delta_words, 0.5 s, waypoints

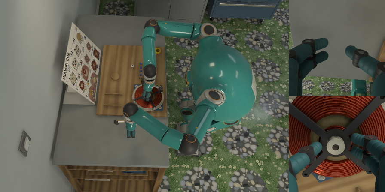R 88 1493 900, 1 100 -1, -39 -1 -92, 44, tips 0 -32 146, 12 29 147, -12 29 147. L -11 1407 619, 1 100 0, -4 0 100, 26, tips 0 22 145, 12 -21 146, -12 -21 146. Base. Camera 1552, 4 86 51, 100 -4 0

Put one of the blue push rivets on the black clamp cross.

R up 16 tipaway 0 close 2t500502500i500500500m500501500 L away 1 close 1t500500500i500500500m500500500 B500500500
